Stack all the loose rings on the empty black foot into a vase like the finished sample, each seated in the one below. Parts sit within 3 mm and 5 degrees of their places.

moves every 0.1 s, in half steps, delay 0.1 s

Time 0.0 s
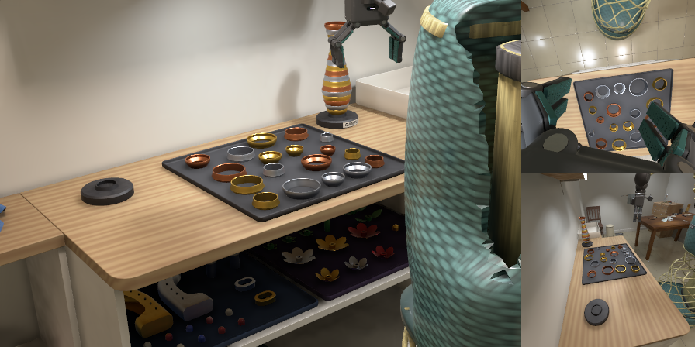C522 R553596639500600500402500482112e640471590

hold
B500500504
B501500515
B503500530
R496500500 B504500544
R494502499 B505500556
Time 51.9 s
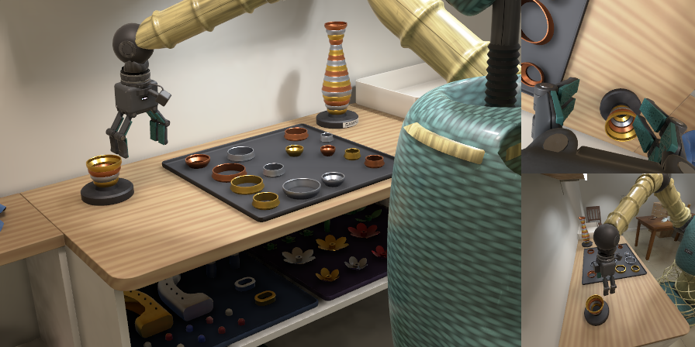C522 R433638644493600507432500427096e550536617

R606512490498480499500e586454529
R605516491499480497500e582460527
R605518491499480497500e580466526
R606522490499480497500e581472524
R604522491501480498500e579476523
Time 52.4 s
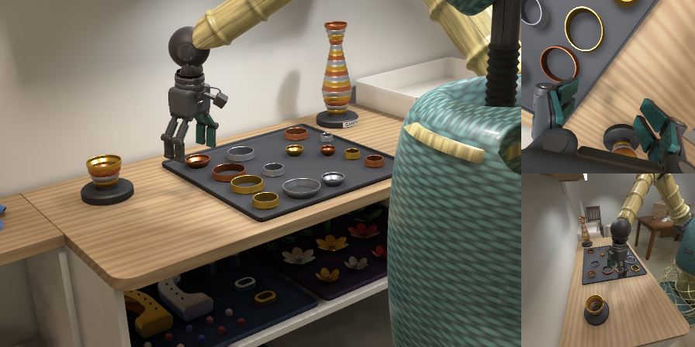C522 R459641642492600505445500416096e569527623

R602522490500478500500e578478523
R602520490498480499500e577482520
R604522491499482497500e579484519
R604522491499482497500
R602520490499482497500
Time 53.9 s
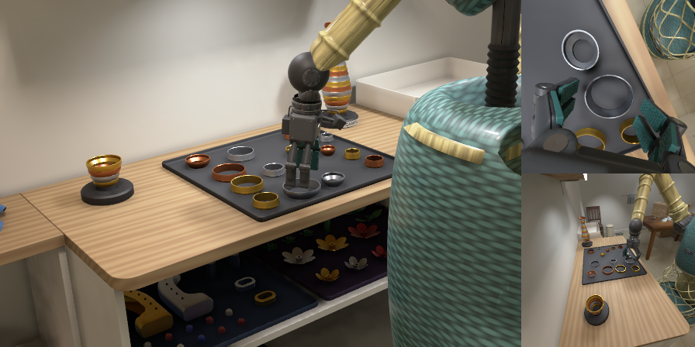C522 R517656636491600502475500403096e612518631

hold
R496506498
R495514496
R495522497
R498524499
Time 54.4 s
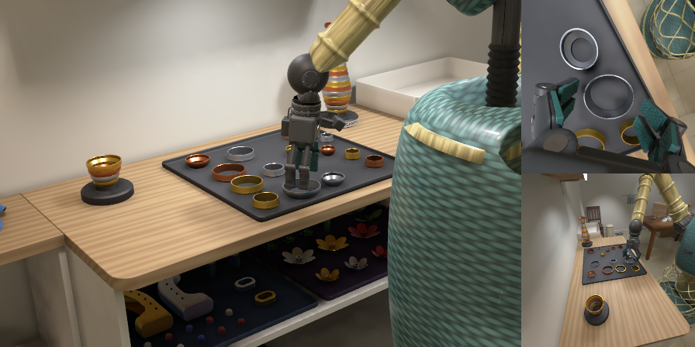C522 R516658635491600502475500403096e609519631

R500518500
R501510498
hold
hold
R500500500500498500485
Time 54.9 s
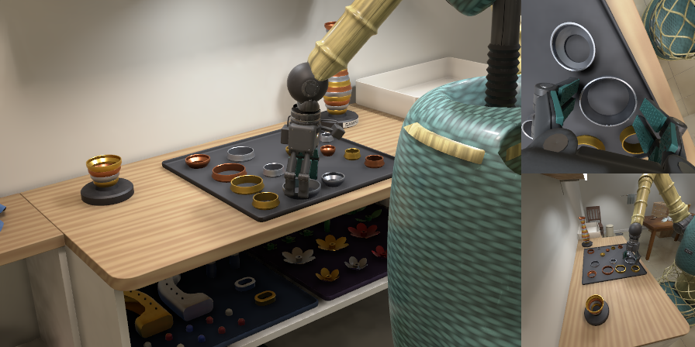C522 R516662635491600502475500403096e607519632

hold
R500500500500500500500
hold
R500496500
R500482500
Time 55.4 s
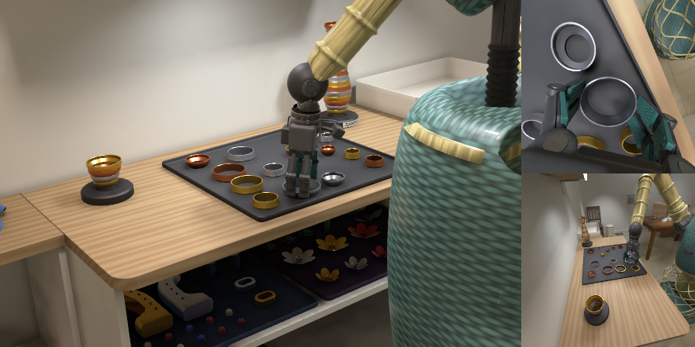C522 R516662635491600502476500403083e607520632

R498466499
R494452499500502500500e529492494
R482446501500504500500e523492493
R454454505500506500500e486496491
R424470507500510500500e446500493
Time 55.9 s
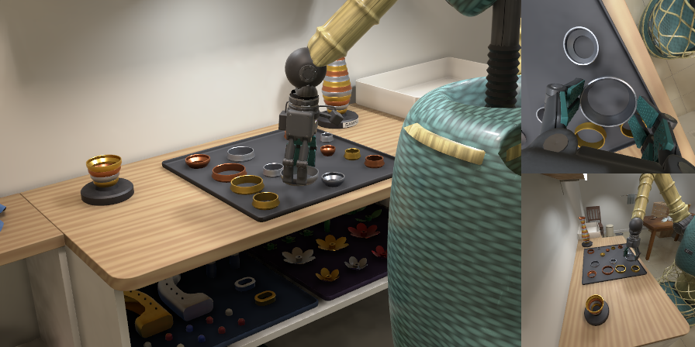C522 R514651636491600502474500403083e611517630

R401480509500516500500e423506491
R396478511500520500500e418508486
R398476510500522500500e417510484
R396474509500524500500e417510479
R393476508500524500500e416514477
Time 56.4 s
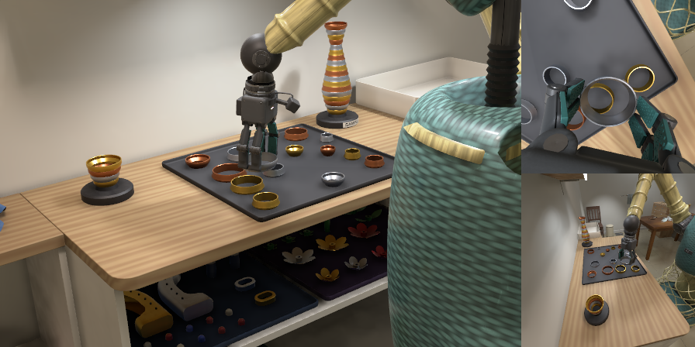C522 R491645638492600503460500408083e594519627

R393474508501526503500e417516475
R394472510501528503500e418518473
R396474509502528501500e418522473
R394476510502526501500e417528470
R394478510501526503500e417532470
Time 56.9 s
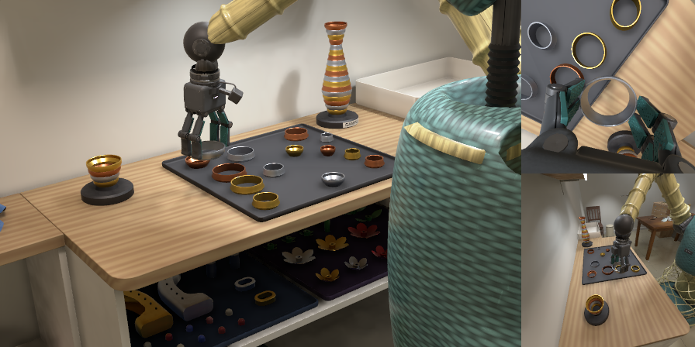C522 R459637641494600505437500422083e566526619

R394478510501526503500e416538472
R396482511502526501500
R394488510502526501500
R394496510501524503500
R394500510501520503500
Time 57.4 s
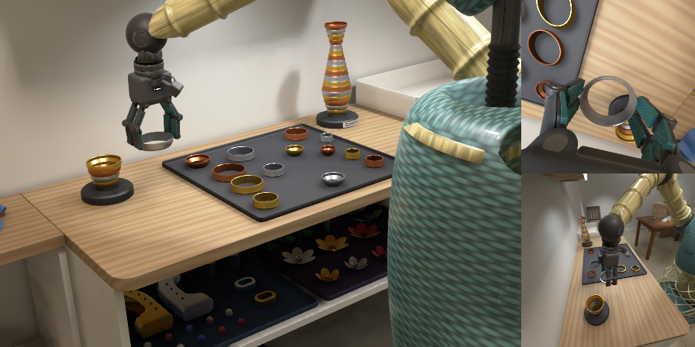C522 R430632644495600507420500440083e542540612

R397500512502518501500
R409506511502514501500
R426510508501510503500
R457516507501506503500
R482518505
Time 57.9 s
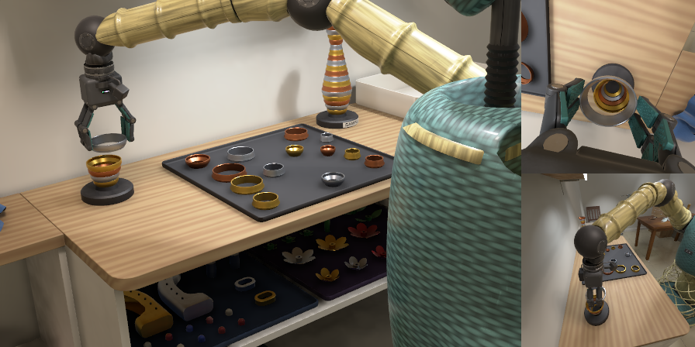C522 R408633646496600507413500451083e525559608

R495512502
hold
hold
R502500501
hold
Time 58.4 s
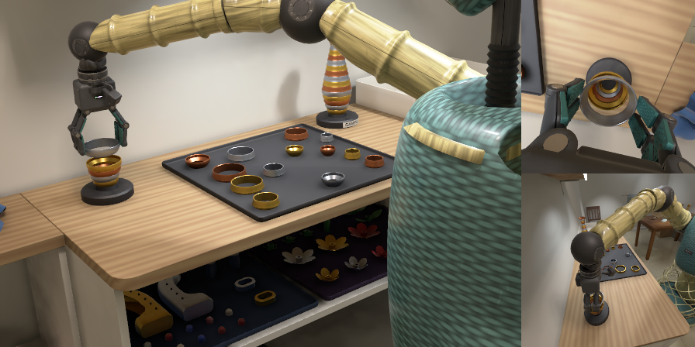C522 R405636647495600508412500452083e522562607

hold
R502512501
R503524503
R501528503500498500500
R498520499500494500500e499510511
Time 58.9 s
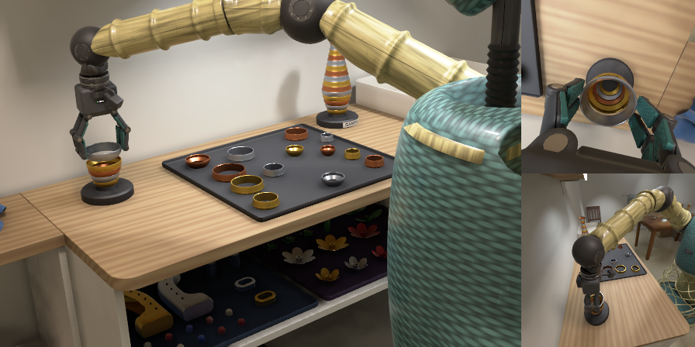C522 R406640647495600508413500451083e522563608

R499512497500486500500
R501506498500480500500
R501504498500478500500
R499504497500480500500
R500504500
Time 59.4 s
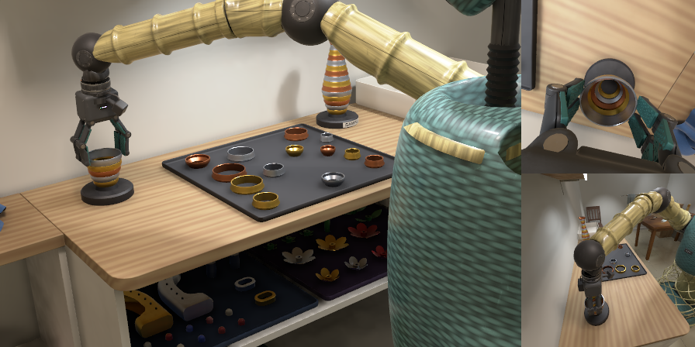C522 R405642647494600507422500437083e523564610

hold
R500502500500498500500
hold
hold
R500502500500500500513
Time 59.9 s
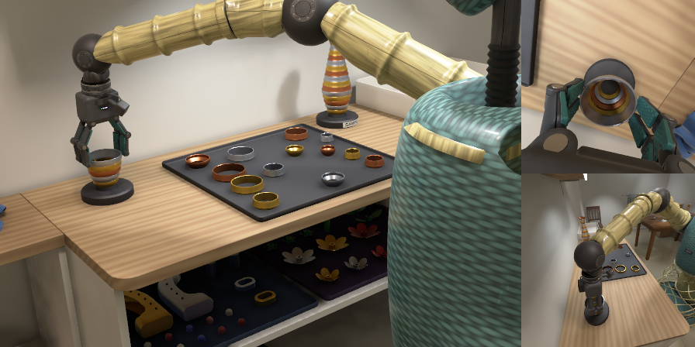C522 R406643647494600507423500436083e523564611

hold
hold
hold
R500496500
R500484500
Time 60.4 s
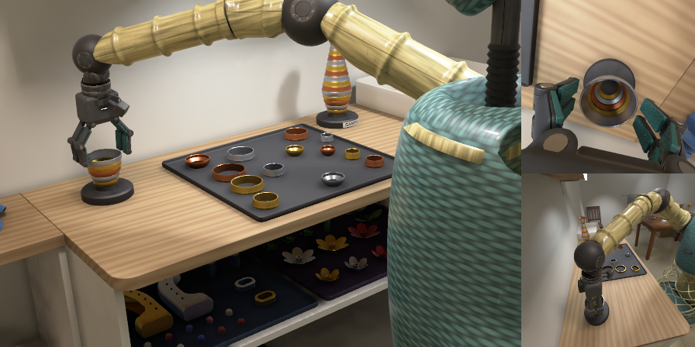C522 R406643647494600507423500436096e523565611

R502470501
R510460502
R524458505
R550472512500502500500
R575486519
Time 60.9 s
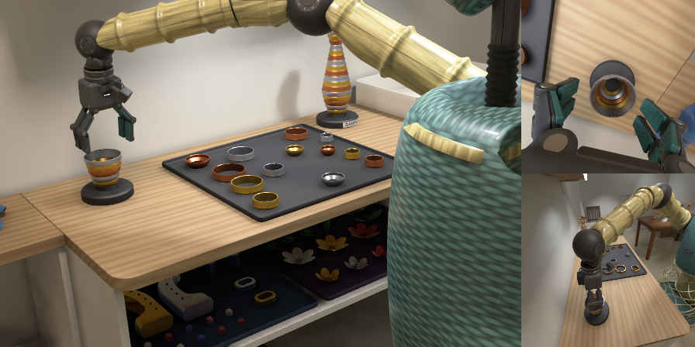C522 R409635648494600507423500436096e526560610

R592496525500504500500e577426533
R598498526e582432533
R600502526498504499500
R600508526498504499500
R597522527499506497500
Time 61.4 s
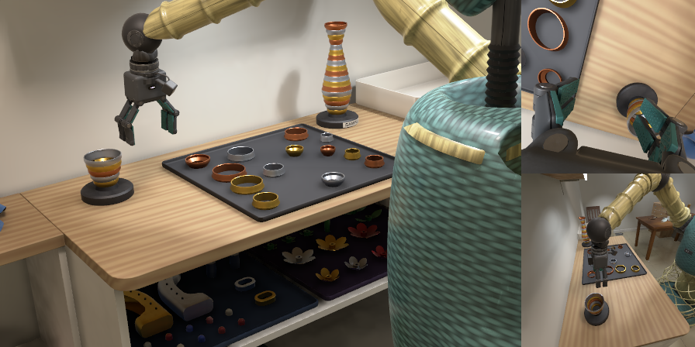C522 R437635655494600507421499439096e550538619

R594536526499506497500
R592546525e558476527
R590548524500504500500e557480529
R590546524500506500500e553482524
R587544522e548486520
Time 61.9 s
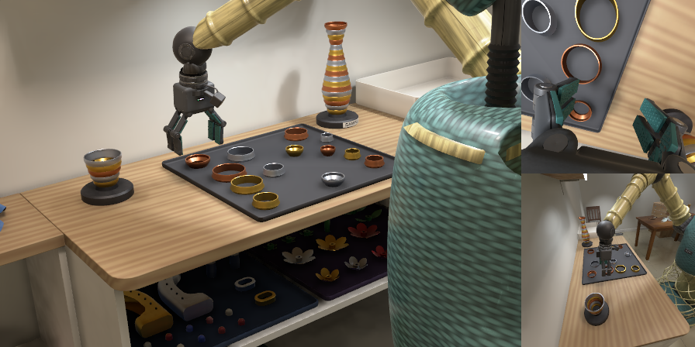C522 R462647662494600507418499443096e566531625

R573540518501502498500e538490518
R557536515e526496514
R533528509
R516522503
R505512503
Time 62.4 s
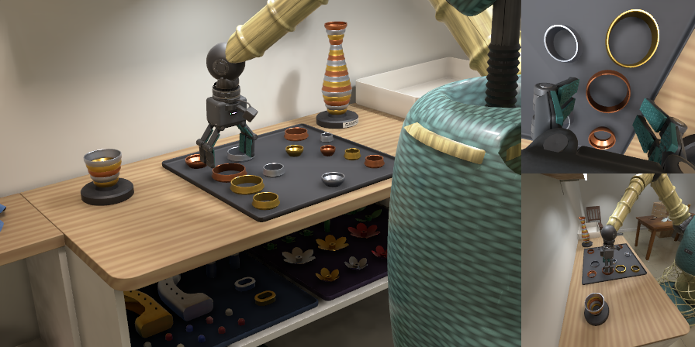C522 R475655665495600508417500444096e572530628

R502504501498502499500
hold
R498498499500500500500
hold
R499500497
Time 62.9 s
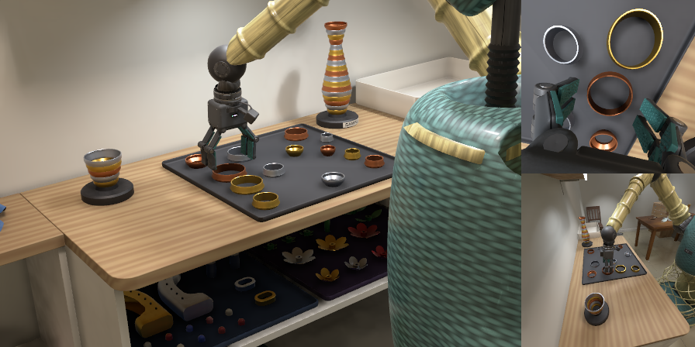C522 R475656666495600507417500444096e572530629

R499504497
R496512498
R495520497
R496524498
R500522500
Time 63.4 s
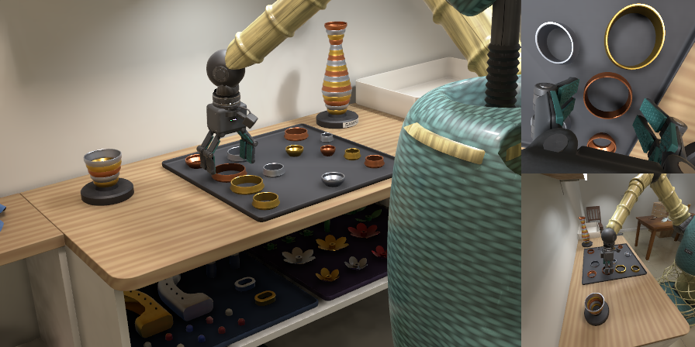C522 R474660665495600507417500444096e570532629

R502514501
R501506498
hold
hold
R500500500500500500479
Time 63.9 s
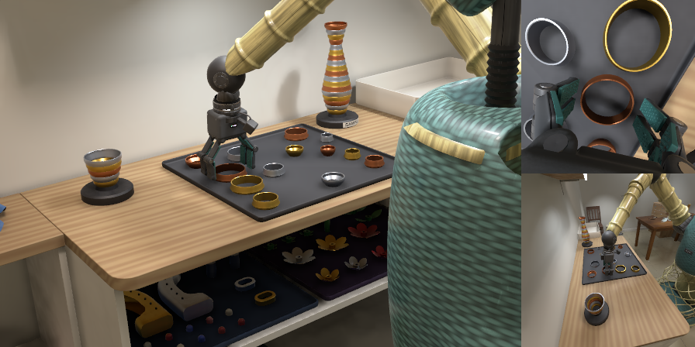C522 R474662665495600507417500444096e569532629

hold
hold
R500498500
R500498500
R500486500
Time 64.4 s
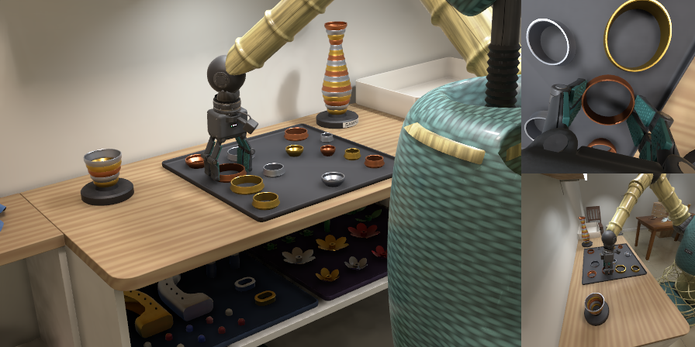C522 R474662665495600507417500444077e569532629

R498468499
R493448497
R483438494
R458442487500502500500e490492484
R431450482e466506482
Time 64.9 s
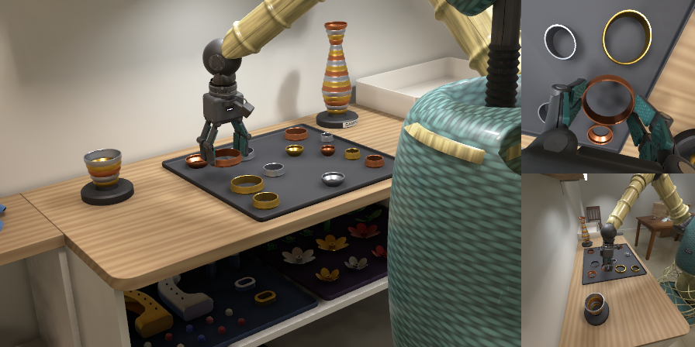C522 R472650664495600507417500444077e571529627

R415452478501502498500e451512477
R412448477500504500500
R414448476500506500500
R414448476
R407452472502504501500
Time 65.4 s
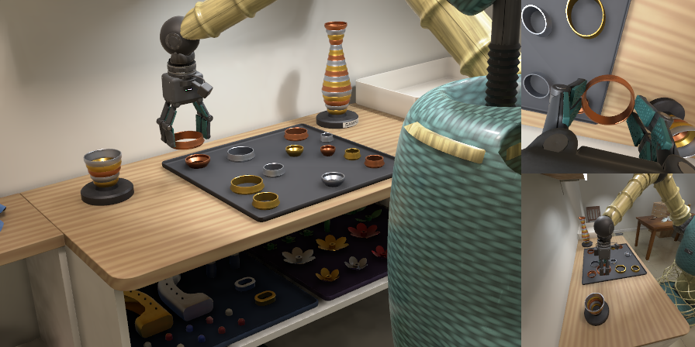C522 R447635658496600507415500447077e556533619

R405462472502504501500
R401478472499504502500e429550478
R400492474499504502500e425562481
R401500476500504500500e421572475
R403502473502504501500e419578471
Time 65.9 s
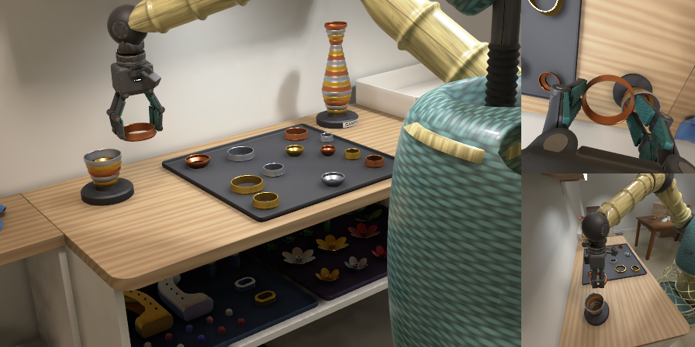C522 R423629652496600507413500450077e540543613

R414506476
R433512482
R460516490
R484520497
R496512498
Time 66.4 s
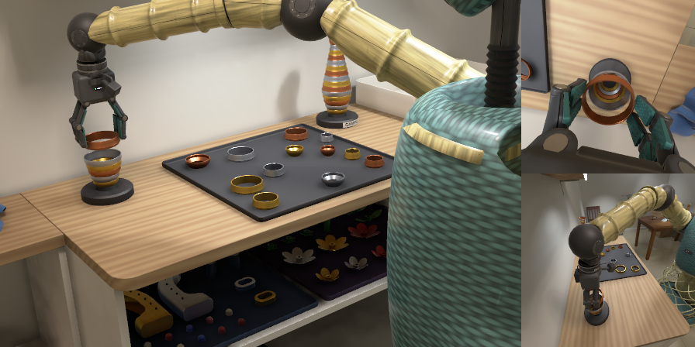C522 R405632646496600508413501452077e522562607

hold
hold
hold
R501510503499502502500
R501522503
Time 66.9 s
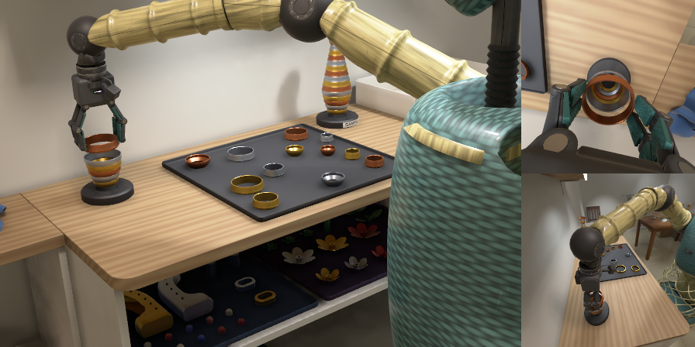C522 R405633646496600508412500452077e522562607

R502524501500498500500
R504518502500492500500
R502510501500486500500
R502506501500480500500
R499508497500478500500
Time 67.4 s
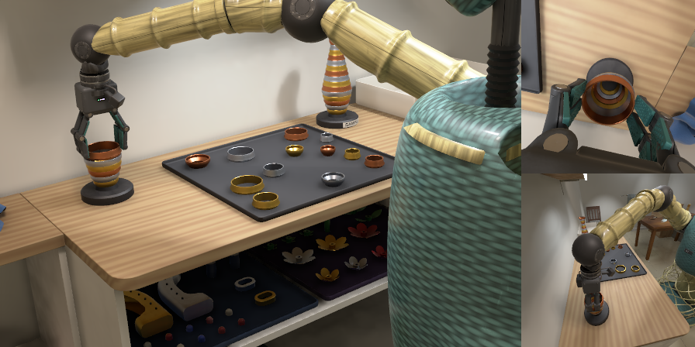C522 R406638647495600507417500444077e523562609

R499506497500480500500
R498504499
R500502500500496500500
R500502500
hold
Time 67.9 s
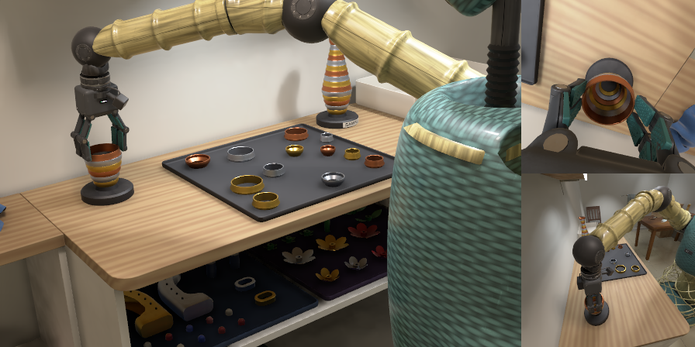C522 R405639647494600507423500436077e523563609

hold
R500502500500500500516
hold
hold
hold
R500490500
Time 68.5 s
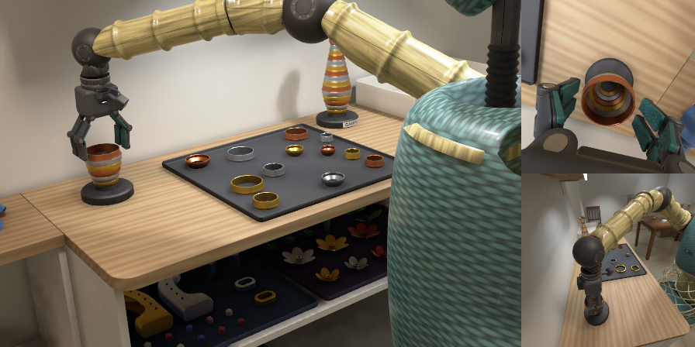C522 R405639647494600507423500436093e523563610

R500474500
R509460500
R523456497
R549464498500500500497
R580482499500502500500e570416519
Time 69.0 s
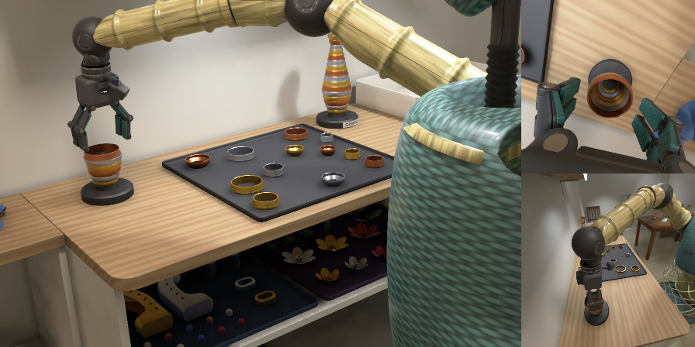C522 R408632647494600507423500436093e526558609

R602494499500502500496e587408522
R609498498500504500500e589412517
R610504496
R610514496499504497500
R609526498499506497500
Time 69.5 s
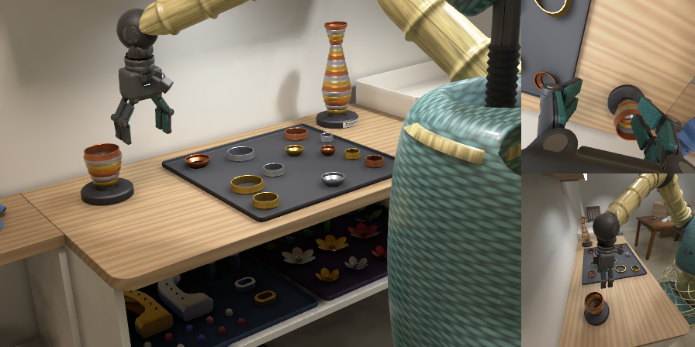C522 R436631646493599508421500438089e552532613

R606538500
R604546499498504499500e563466516
R601550500498506499500e559472516
R602550499e552474511
R598548497499504497500e548476507
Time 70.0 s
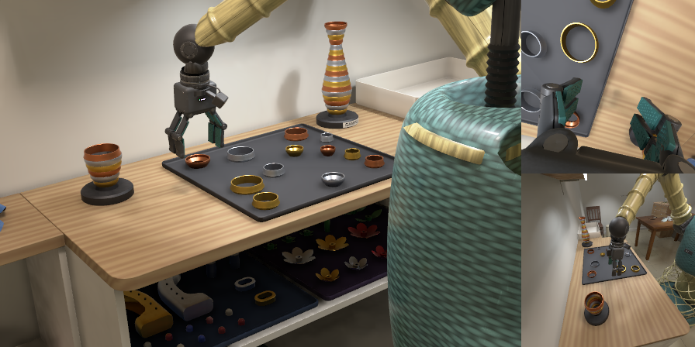C522 R462641646494600508419499442089e566523615

R592544496e544480505
R580540498e536484503
R560532499501502498500e523492502
R531528499e505500503
R512520499e497504503
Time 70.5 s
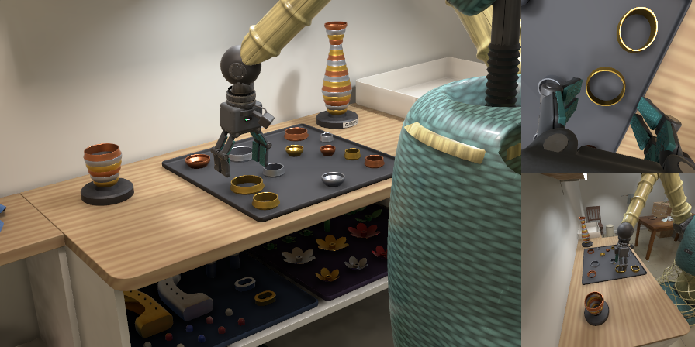C522 R485654645495600508417500444089e577518617

Re495502502
hold
hold
R498500499
hold
